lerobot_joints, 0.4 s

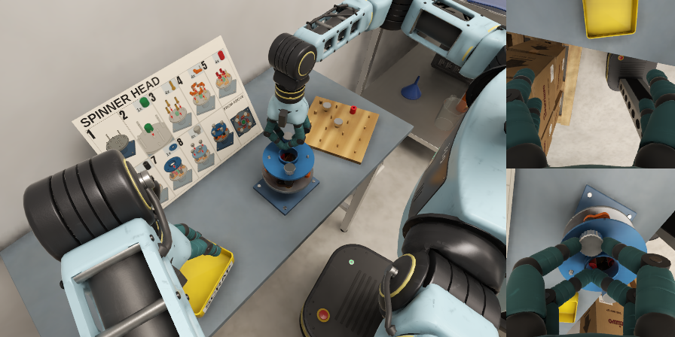R joints 94 24 -89 103 97 -87 -117, 415 -9 160, -2 8 -100, -96 -27 0, 17, tips 19 -16 130, 19 17 131, -19 5 126, -19 -4 126. L joints 15 112 8 113 -60 102 -65, 351 390 316, 0 0 -100, 0 -100 0, 112, tips 19 66 131, 19 -66 131, -19 -66 131, -19 66 131. Torso joints 662. Base. Camera 184 406 739, 36 -44 -82, -82 -57 -5
{"right_j1.pos": 94.4, "right_j2.pos": 23.9, "right_j3.pos": -89.2, "right_j4.pos": 102.7, "right_j5.pos": 96.6, "right_j6.pos": -87.4, "right_j7.pos": -116.9, "right_grip.pos": 15, "right_thumb_x.pos": 19.0, "right_thumb_y.pos": -15.6, "right_thumb_z.pos": 129.8, "right_index_x.pos": 18.6, "right_index_y.pos": 17.2, "right_index_z.pos": 130.8, "right_middle_x.pos": -18.6, "right_middle_y.pos": 4.9, "right_middle_z.pos": 126.1, "right_ring_x.pos": -18.6, "right_ring_y.pos": -3.8, "right_ring_z.pos": 125.9, "left_j1.pos": 14.6, "left_j2.pos": 112.1, "left_j3.pos": 8.3, "left_j4.pos": 112.7, "left_j5.pos": -60.4, "left_j6.pos": 102.0, "left_j7.pos": -65.4, "left_grip.pos": 100, "left_thumb_x.pos": 18.6, "left_thumb_y.pos": 66.1, "left_thumb_z.pos": 131.1, "left_index_x.pos": 18.6, "left_index_y.pos": -66.1, "left_index_z.pos": 131.0, "left_middle_x.pos": -18.6, "left_middle_y.pos": -66.1, "left_middle_z.pos": 131.0, "left_ring_x.pos": -18.6, "left_ring_y.pos": 66.1, "left_ring_z.pos": 131.0, "t1.pos": 661.6, "forward.pos": 0.0, "left.pos": 0.0, "turn_left.pos": 0.0}

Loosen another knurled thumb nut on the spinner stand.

{"right_j1.pos": 91.9, "right_j2.pos": 24.2, "right_j3.pos": -87.6, "right_j4.pos": 103.5, "right_j5.pos": 96.4, "right_j6.pos": -90.2, "right_j7.pos": -152.1, "right_grip.pos": 2, "right_thumb_x.pos": 18.7, "right_thumb_y.pos": 23.5, "right_thumb_z.pos": 101.1, "right_index_x.pos": 18.6, "right_index_y.pos": -35.3, "right_index_z.pos": 78.8, "right_middle_x.pos": -18.6, "right_middle_y.pos": -33.9, "right_middle_z.pos": 86.2, "right_ring_x.pos": -18.6, "right_ring_y.pos": 34.5, "right_ring_z.pos": 85.0, "left_j1.pos": 15.3, "left_j2.pos": 111.3, "left_j3.pos": 7.2, "left_j4.pos": 113.6, "left_j5.pos": -61.3, "left_j6.pos": 101.6, "left_j7.pos": -65.0, "left_grip.pos": 100, "left_thumb_x.pos": 18.6, "left_thumb_y.pos": 66.1, "left_thumb_z.pos": 131.1, "left_index_x.pos": 18.6, "left_index_y.pos": -66.1, "left_index_z.pos": 131.0, "left_middle_x.pos": -18.6, "left_middle_y.pos": -66.1, "left_middle_z.pos": 131.0, "left_ring_x.pos": -18.6, "left_ring_y.pos": 66.1, "left_ring_z.pos": 131.0, "t1.pos": 668.2, "forward.pos": -0.1, "left.pos": 0.0, "turn_left.pos": 0.0}
